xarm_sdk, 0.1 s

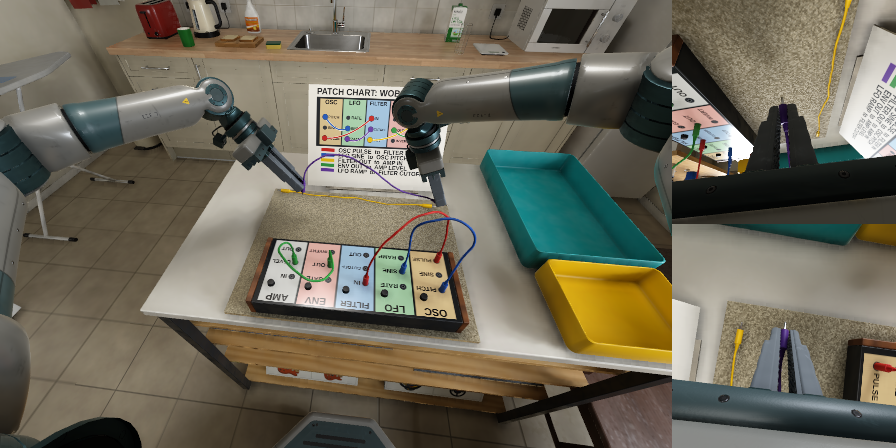R 658 -204 113, 0 -44 -90, -100 1 -1, 10. L 660 156 131, -2 -62 -78, 100 -4 0, 10. Base. Head 6 47. Camera 136 9 563, 67 6 -74, 10 -100 0
right.set_servo_cartesian([658.3, -204.2, 113.2, -179.7, -25.9, -90.6])
right.set_gripper_position(68)
left.set_servo_cartesian([659.9, 156.2, 131.2, 179.9, 38.3, 87.8])
left.set_gripper_position(68)
base.move(0.0, 0.0, 0.0)
head.move(5.5, 47.2)

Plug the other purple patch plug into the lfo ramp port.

right.set_servo_cartesian([648.9, -183.3, 159.4, -180.0, -14.1, -90.4])
right.set_gripper_position(0)
left.set_servo_cartesian([654.6, 117.2, 162.8, 180.0, 44.9, 85.8])
left.set_gripper_position(0)
base.move(0.0, 0.1, 0.0)
